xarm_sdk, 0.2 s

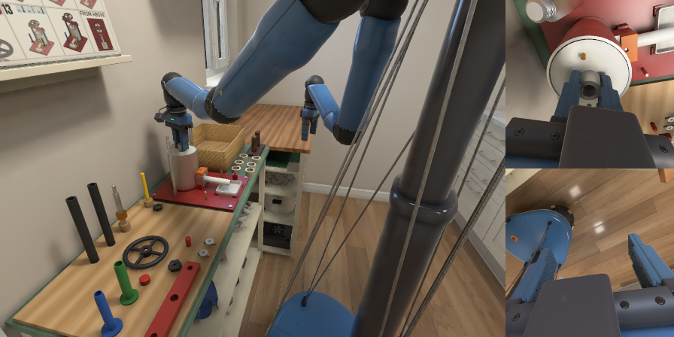R 323 -467 142, 0 0 -100, 0 -100 0, 94. L 646 5 180, 0 0 -100, -100 6 0, 25. Base. Camera -52 629 557, 47 -75 -47, -85 -53 1
right.set_servo_cartesian([323.1, -466.7, 141.6, -180.0, 0.0, 0.0])
right.set_gripper_position(850)
left.set_servo_cartesian([646.5, 5.4, 179.6, -179.9, -0.2, -93.7])
left.set_gripper_position(229)
base.move(0.0, 0.0, 0.0)

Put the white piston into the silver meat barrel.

right.set_servo_cartesian([322.8, -466.7, 141.8, -180.0, -0.1, 0.0])
left.set_servo_cartesian([646.8, 5.2, 174.9, -179.8, -0.2, -93.7])
left.set_gripper_position(2)
